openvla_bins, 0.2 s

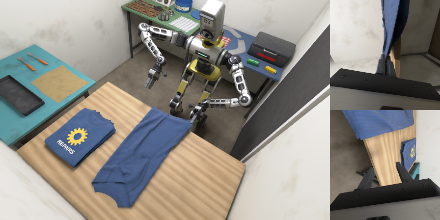R -124 -169 1278, -48 87 10, -29 -5 -95, 61. L 188 90 1237, -56 66 -50, 21 69 69, 3. Base. Camera 1841, 8 -59 -80

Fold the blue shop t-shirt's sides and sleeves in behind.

128 128 128 128 128 128 140 126 120 122 113 147 114 3 128 128 128
